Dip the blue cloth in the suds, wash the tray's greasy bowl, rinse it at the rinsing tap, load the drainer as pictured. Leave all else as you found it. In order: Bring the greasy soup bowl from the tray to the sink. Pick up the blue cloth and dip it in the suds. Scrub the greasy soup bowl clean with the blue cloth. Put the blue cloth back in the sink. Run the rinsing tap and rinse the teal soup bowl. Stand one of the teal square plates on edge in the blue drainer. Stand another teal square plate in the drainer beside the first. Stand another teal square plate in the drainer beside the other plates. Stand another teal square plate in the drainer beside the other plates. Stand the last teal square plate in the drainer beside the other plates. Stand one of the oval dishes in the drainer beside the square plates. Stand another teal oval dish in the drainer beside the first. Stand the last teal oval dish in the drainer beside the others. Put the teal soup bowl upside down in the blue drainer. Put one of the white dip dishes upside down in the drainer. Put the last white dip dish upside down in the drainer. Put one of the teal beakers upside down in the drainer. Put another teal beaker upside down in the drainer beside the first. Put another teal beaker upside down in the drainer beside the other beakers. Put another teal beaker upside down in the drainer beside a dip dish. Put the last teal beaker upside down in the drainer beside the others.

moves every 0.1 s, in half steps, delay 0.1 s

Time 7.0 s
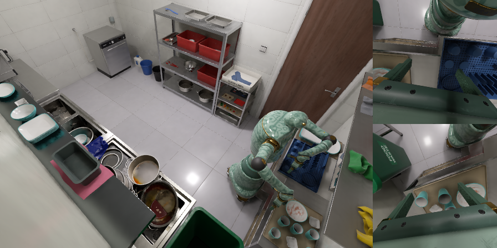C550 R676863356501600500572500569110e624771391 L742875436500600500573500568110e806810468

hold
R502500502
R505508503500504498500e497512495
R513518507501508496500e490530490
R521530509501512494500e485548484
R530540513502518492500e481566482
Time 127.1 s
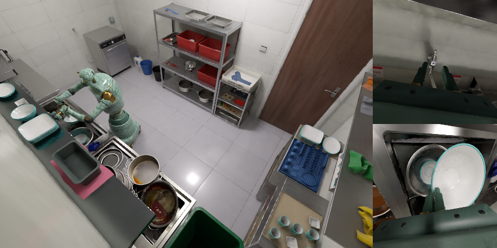C550 R152901612530587460581455462003e134879702 L144857552445508417583495445036e241868574

Le495566544
Le491564549
Le490558555
Le489552561
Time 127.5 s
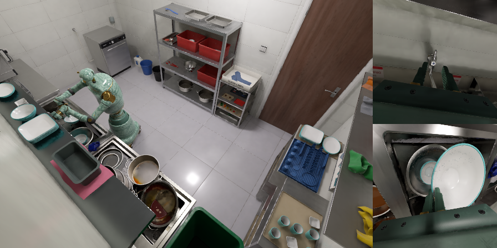C550 R152901612530587460581455462003e134879702 L144857551445509417583495444036e239881584

L502498502e486546566
Le489534553
L502500500
hold
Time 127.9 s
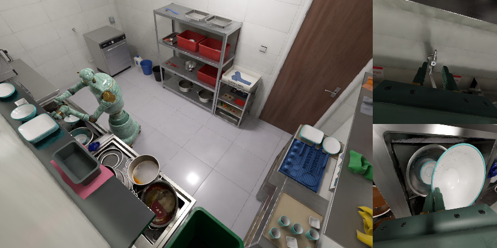C550 R152901612530587460581455462003e134879702 L144857552445508417583495445036e237888594

hold
hold
R496494507500506498500 L518500504500500500480
R491490514503512497500 L537500508
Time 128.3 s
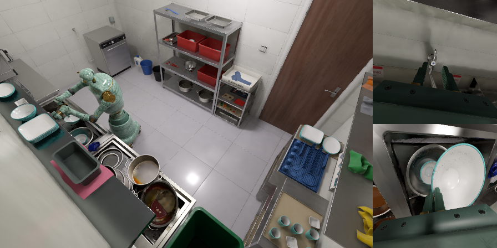C550 R152901613529587460580455461003e133879703 L145857552445508417583495445034e238889594

R482486525503520497500 L565498514
R476482534503528495500 L585498514498502498500
R471478539501532494500 L594500508495504493500
R468478542503534495500e491486549 L597504498493508486500
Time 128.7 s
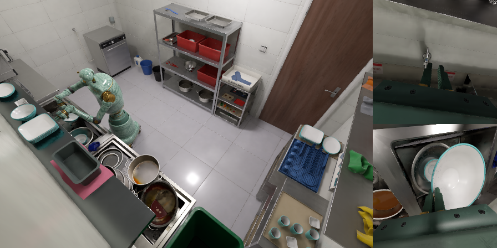C550 R147898619524587456570453446003e131876711 L162857554444509418582492443016e248898594

R466480542504534493500 L589510484489514473500
R466478542504534493500 L584512473483520464500e595506441
R468478542504534493500 L577514465482524459500e603488428
R466478544503536495500 L578516461481526455500e610476425
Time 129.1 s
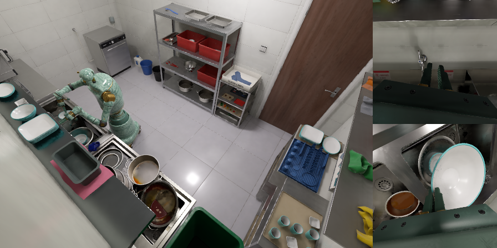C550 R140894628517587454551452428003e129872722 L179860549435515425568468434016e268900583

R466478544503536495500 L576516461481526455500e613464430
R466478544504534493500 L576516461481526455500e620450436
R466478542504534493500 L578516461481526455500e625436443
R466478544505534495500 L580518462481526455500e627424454
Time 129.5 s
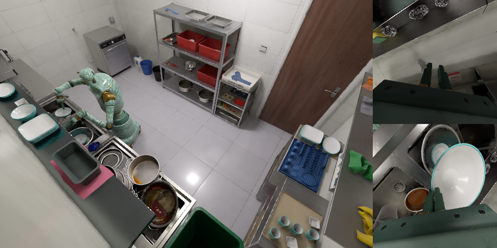C550 R132889638508588453528452417003e129866732 L196864541429527436539439431016e294890570

R468478544505534495500 L578518461481526457500
R468478544504536493500 L578516461481526457500
R466478546504536493500 L580518460481526455500
R466478544503534495500 L580516460483526455500
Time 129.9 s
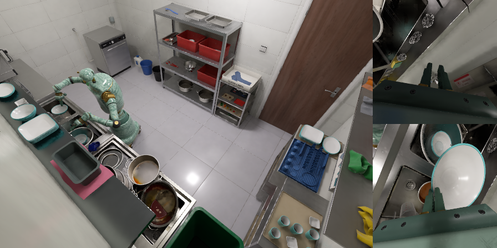C550 R124884648499589455499455411003e130859740 L214869532429544445499421438016e319871565

R466478544503534495500 L582516460481526455500
R468478544503536495500 L582518460481526455500
R468478544503534495500 L578518461483524457500
R471480541503530495500 L571514466484522462500
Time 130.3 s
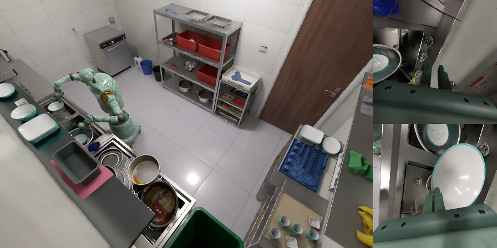C550 R118881656493591458477458412003e131852748 L229872524434557451467420450016e335850568

R477486530503522497500 L554512475486518470500
R486490519500516498500 L537508481490512479500
R494494511 L519504490496506489500
L507500497
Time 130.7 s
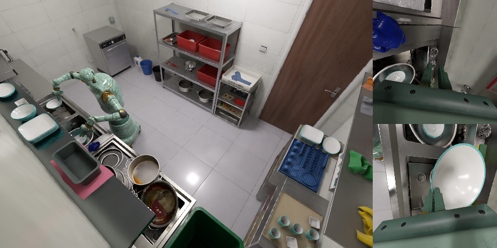C550 R114879661490591460466459415003e133849751 L238874520440564453450423460016e339842571

R500498500
R500498498500500502500
hold
hold
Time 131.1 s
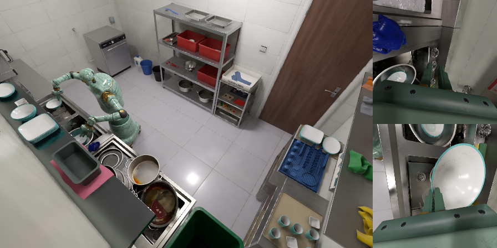C550 R114879661489591461466459415003e132849751 L238874520440564453450423460016e339842571

hold
B499502501
B498505504
B496509507
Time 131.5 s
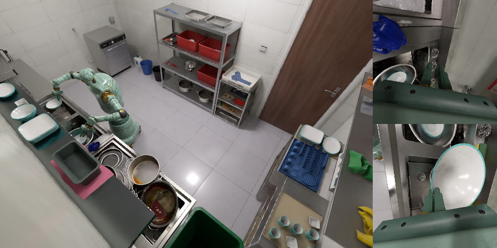C550 R115879660490591460466459415003e133849750 L239874520440564452450423460016e340842571

B494513509
B493517511
B492521514
B489525517
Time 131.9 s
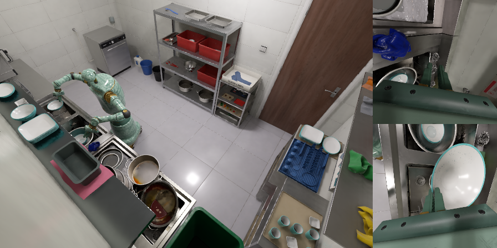C550 R123879653491591460469459414003e138849743 L252874516442564450451423458016e351842571

B488528519
B487530521
B485534524
B483537526
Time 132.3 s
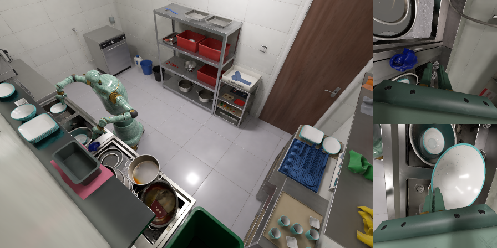C550 R139879639494591460475459412003e149849730 L276874511445564447454423455016e372842572

B483539527
B482542529
B480545531
B479546532
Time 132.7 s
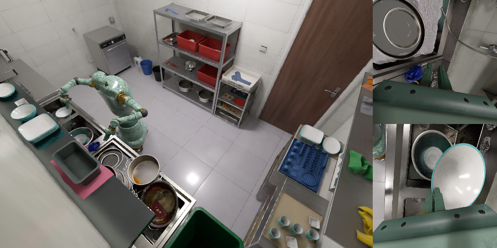C550 R162879622497591459482459410003e164849714 L310874507450564442458423451016e400842576

B478548533
B478550534
B478550535
B477551536
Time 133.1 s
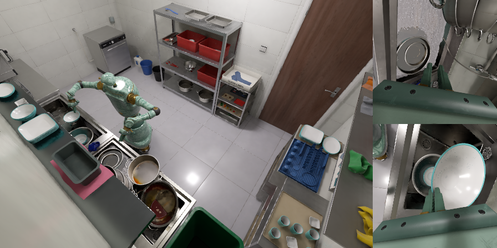C550 R192879605501591459492459409003e184849697 L350874506456564438463423447016e433842583

B476551536
B476552536
B476553536
B477552536
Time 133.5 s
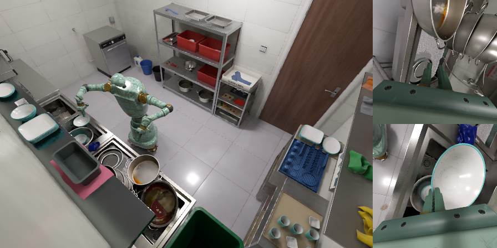C550 R224879591506591460501459409003e206849681 L392874509463564433469423444016e467842595

B477551535
B477551535
B478549534
B479547533
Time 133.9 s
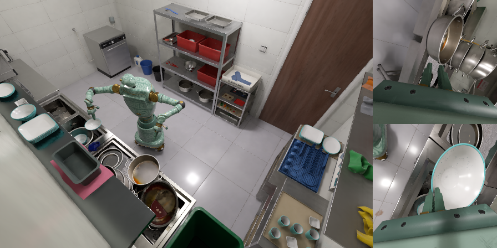C550 R257879581510591460511459409003e230849668 L433874516470564430475423441016e498842609

B480545532
B480544531
B482541529
B483539527
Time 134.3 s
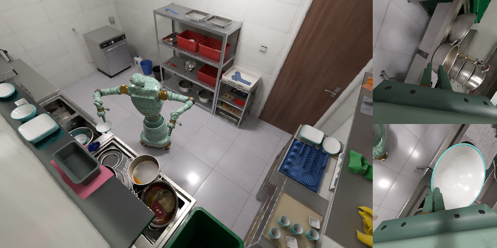C550 R290879573514591461520459411003e251849659 L471874527477564427481423439016e523842625

B484537525
R500498502 B485533522
B487530521
B489527519
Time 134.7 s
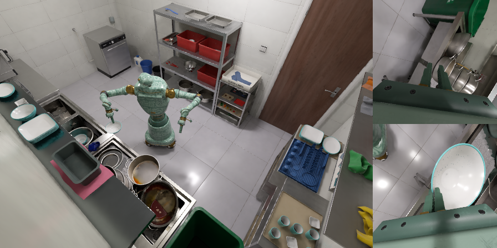C550 R312879571516591462526459412003e268849653 L496874537482564425485423438016e542842638

B490523516
B491519513
B493516511
B495512508
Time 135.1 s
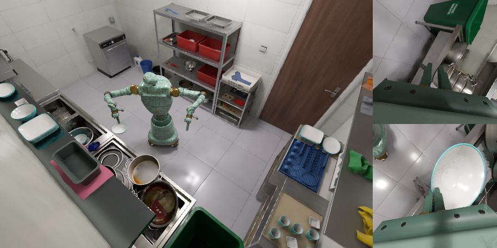C550 R323879570517591463529459413003e279849650 L508874543485564425488423437016e553842647

B497508505
B498504503
B500502502
B502501502
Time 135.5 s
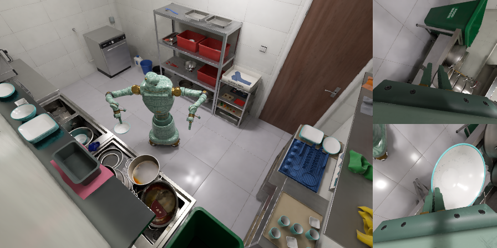C550 R327879570518591463530459414003e281849650 L512874544485564425488423437016e555842649

B503502503
B504504504
B506506506
B508507507
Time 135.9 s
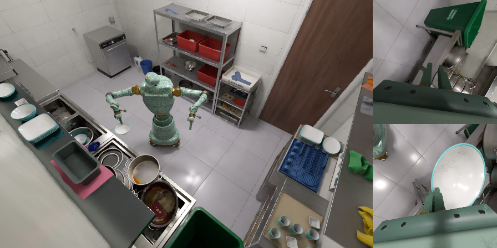C550 R330879567518591463531459414003e283849646 L516874544486564425489423437016e558842649

B510509509
B511510511
B512511512
B513513513
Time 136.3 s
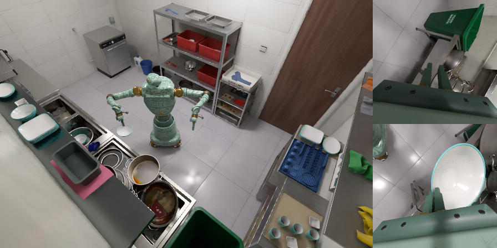C550 R337879559519591464534459415003e289849637 L524874542489564424491423436016e563842648

B515514515
B517515517
B518517518
B519518519
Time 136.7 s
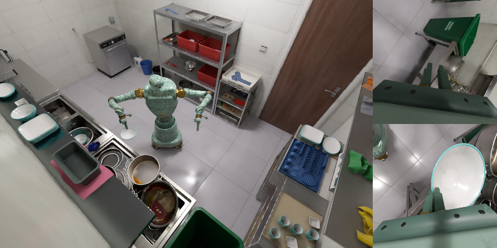C550 R350879548521591465538459417003e297849624 L537874540492564424494423436016e570842648

B520519520
B521521521
B522522522
B524523524
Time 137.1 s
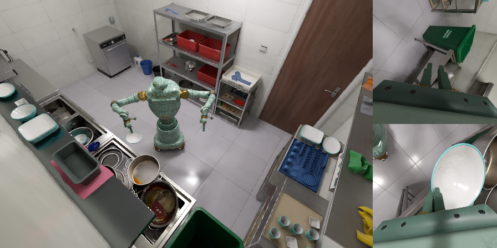C550 R367879535523591466543459419003e310849607 L554874538497564423498423436016e581842648

B525523525
B525524526
B526525527
B527526527
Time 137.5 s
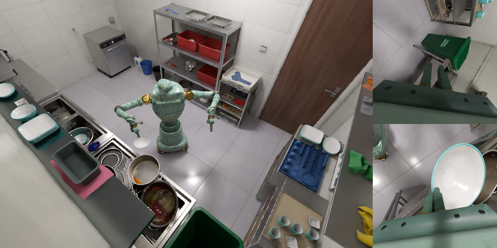C550 R392879519526591469550459423003e326849588 L578874538504564423504423436016e593842650

B528527528
B529528529
B529528529
B529529530
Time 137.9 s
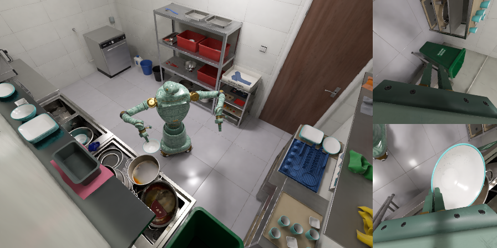C550 R414879506528591471555459427003e346849568 L599874539510564424508423436016e607842652

B530530531
B531530531
B531530531
B531530531
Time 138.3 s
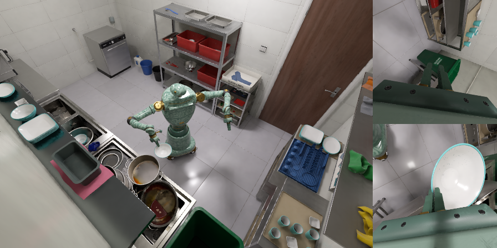C550 R443879493531591473562459433003e370849548 L624874543517564425514423437016e622842656

B531530531
B531530532
B531531532
B531530531
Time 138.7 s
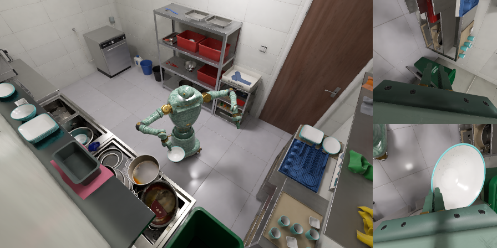C550 R474879482533591477568459439003e396849530 L649874549524564427520423439016e636842662

B531530532
B531530532
B531530531
B530529530
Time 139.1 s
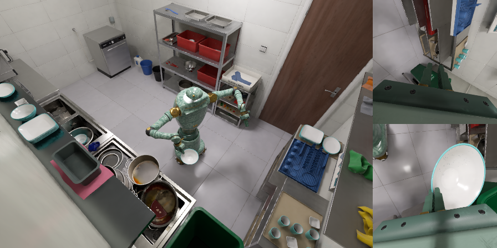C550 R506879475535591480573459445003e423849515 L673874558530564430526423441016e650842669

B530529530
B529529530
B529528529
B528527528
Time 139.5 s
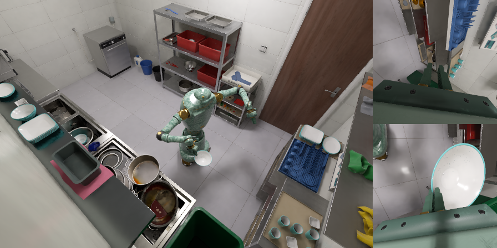C550 R536879470537591483578459452003e450849503 L696874568536564433531423444016e663842677

B527526528
B527526527
B526525526
B525524525
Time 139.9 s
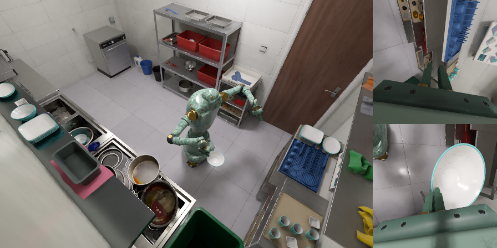C550 R564879469538591486581459459003e476849495 L715874579542564436535423446016e673842685

B524524525
B523523524
B522521522
B521519521
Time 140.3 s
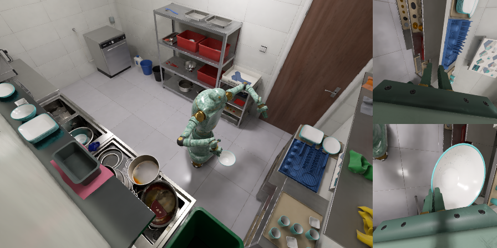C550 R591879469539591489585459465003e498849489 L733874591547564439539423449016e682842692

B520519520
B519518519
B518517517
B516515516
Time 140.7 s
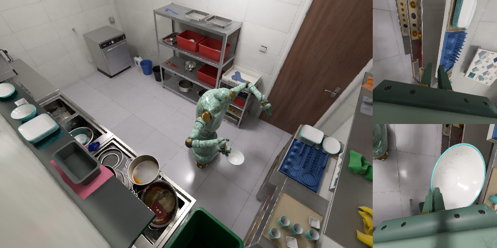C550 R607879471540591491586459469003e517849485 L744874600549564442542423451016e689842699

B514514515
B513512513
B512511511
B510510510
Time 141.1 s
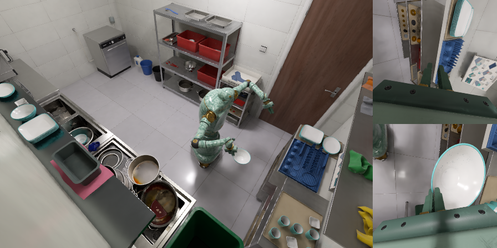C550 R622879473540591493587459473003e530849483 L753874607552564444544423453016e693842704

B509508509
B508507508
B506505506
B504504504
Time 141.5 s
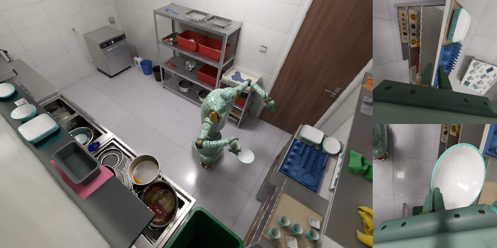C550 R629879474540591494588460475003e537849483 L757874611553564445545423454016e696842706

hold
hold
B502500501
B504500501
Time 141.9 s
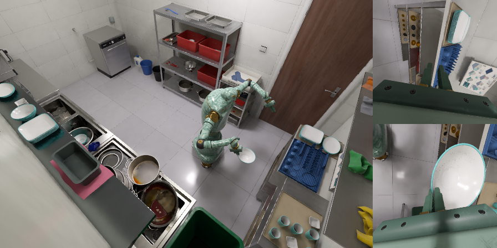C550 R630879474541591494588459475003e539849482 L757874612554564445545423454016e696842707

B506500501
B508501502
B510501503
B512500503
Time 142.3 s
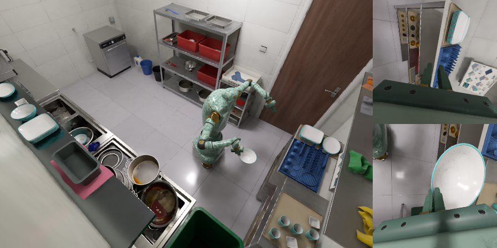C550 R634879472540591494588459476003e542849480 L760874611554564445545423455016e698842706

B515500503
B517500504
B519500505
B521501505
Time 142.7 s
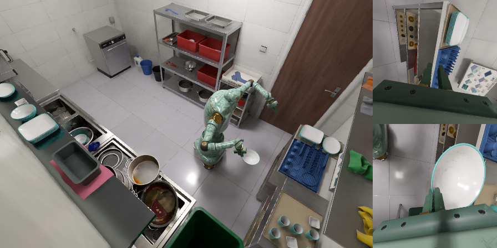C550 R641879468540591494588459477003e549849475 L766874608554564446546423455016e703842703

B523501505
B524501506
B525500507
B526500507
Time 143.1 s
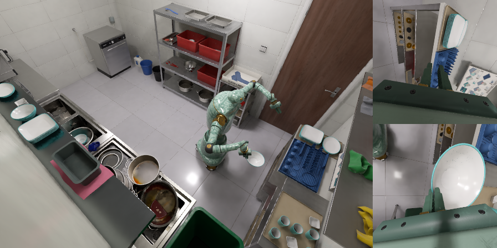C550 R653879463541591495589459479003e560849469 L775874605555564447547423456016e710842699

B528501507
B529501507
B530501507
B530501507
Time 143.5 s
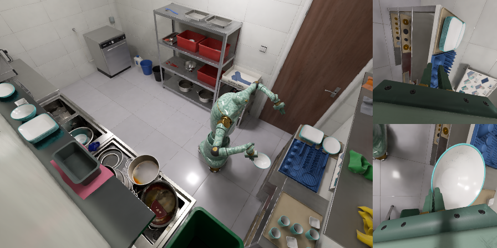C550 R665879458541591496589459480003e573849461 L784874602556564448548423457016e718842694

B531501507
B531501507
B531501508
B531500508
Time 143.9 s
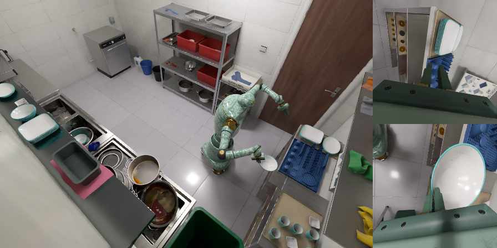C550 R681879451541591497590459482003e587849453 L797874599558564450549423458016e727842689

B530500507
B529501507
B529501507
B528501507
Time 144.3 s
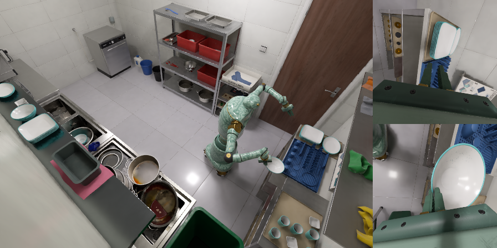C550 R693879446541591498590459484003e601849446 L806874596559564451549423459016e735842685

B527501507
B526501506
B524500506
B523500505
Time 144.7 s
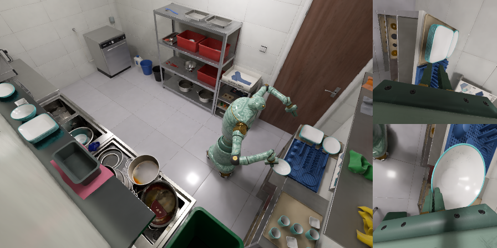C550 R707879441541591499590459486003e613849440 L816874593560564452550423460016e743842681

B521501505
B519501505
B517500504
B515500503
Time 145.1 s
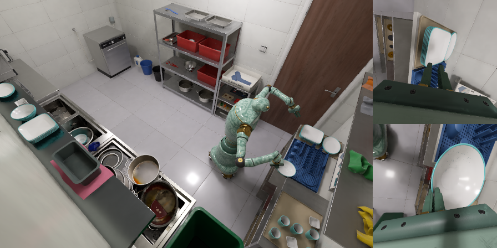C550 R715879438541591499590459487003e623849435 L823874592560564453551423461016e749842678

B512500503
B510500503
B508501502
B506501501
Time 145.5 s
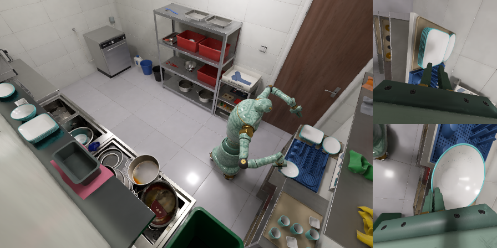C550 R719879437541591499591459488003e628849433 L826874591561564453551423461016e752842677

hold
hold
hold
hold
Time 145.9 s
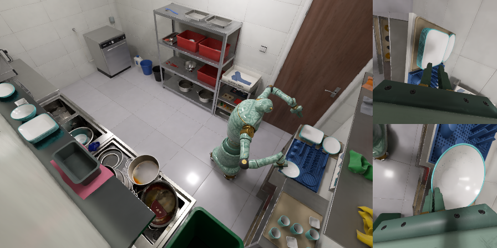C550 R720879437541591499591459488003e628849432 L827874591561564453551423461016e753842677

hold
L505516497498500498500
L512534492495500493500
L524562485492500490500
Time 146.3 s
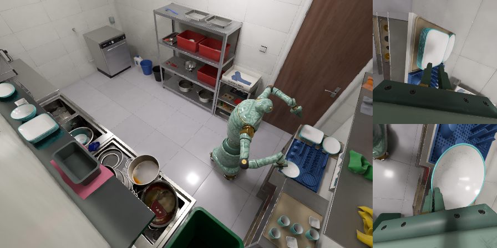C550 R720879437541591499591459488003e628849432 L828877590562562452549422462016e753844676

L533582480489502485500
L536592477487502483500
L533590479489500485500
L526572483492500488500
